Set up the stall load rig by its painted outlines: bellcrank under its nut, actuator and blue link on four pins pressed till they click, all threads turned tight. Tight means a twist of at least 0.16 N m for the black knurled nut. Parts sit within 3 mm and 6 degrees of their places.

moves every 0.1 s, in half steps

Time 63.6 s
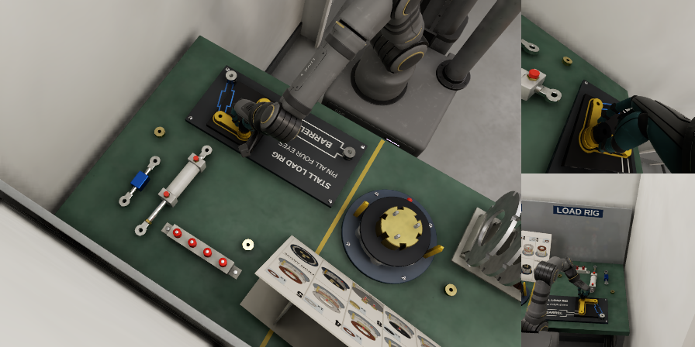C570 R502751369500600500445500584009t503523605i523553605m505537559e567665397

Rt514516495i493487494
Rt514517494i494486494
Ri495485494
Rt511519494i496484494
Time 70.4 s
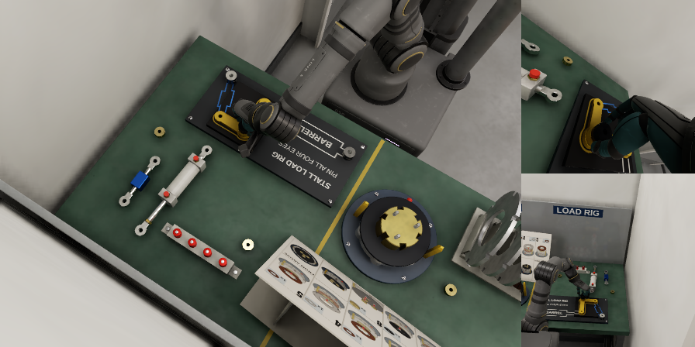C570 R502751369500600500445500584020t511517605i515562605m505537559e566665397

Rt484507500i516494500
Rt487509499i511492499
Rt497511500i503491499
Rt507514499i495487497
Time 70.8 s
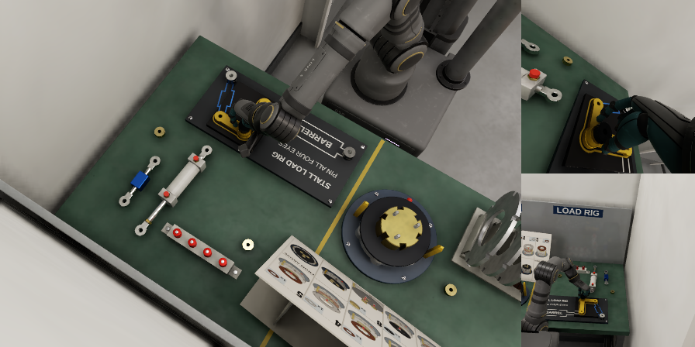C570 R502751369500600500445500584008t497525605i528554605m505537559e566665397

Rt513516498i491484495
Rt516511499i493488496
Rt515511499i493488496
Rt515512498i493488495
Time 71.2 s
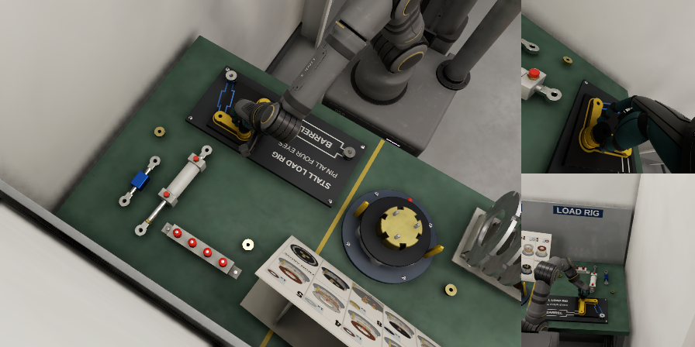C570 R502751369500600500445500584007t502525605i525552605m505537559e567665397

Rt514513497i493487495
Rt514515495i493486494
Rt514516495i493486494
Rt513517494i493485494
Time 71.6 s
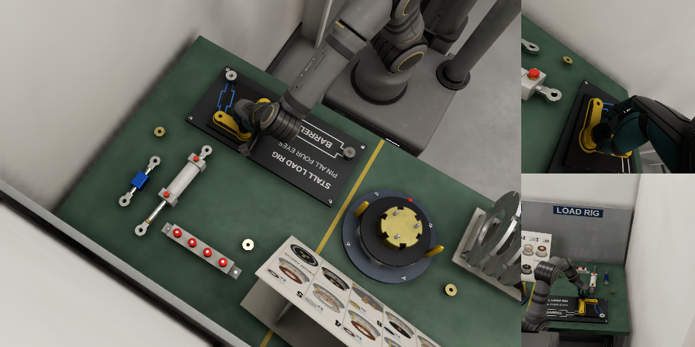C570 R502751369500600500445500584012t507521605i519555605m505537559e566665397

Rt512519494
Rt510520494
Rt504501499i498502500
Rt502498499i498504500
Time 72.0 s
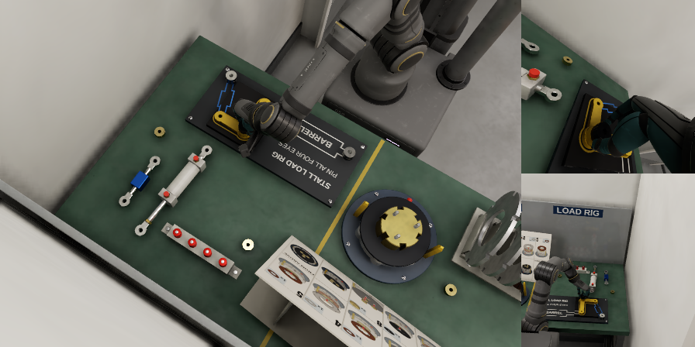C570 R502751369500600500445500584015t513520605i513557605m505537559e566665397

Rt502497499i499505500
Rt497497500i503503500
Rt490500500i510500500
Rt484504500i514496500
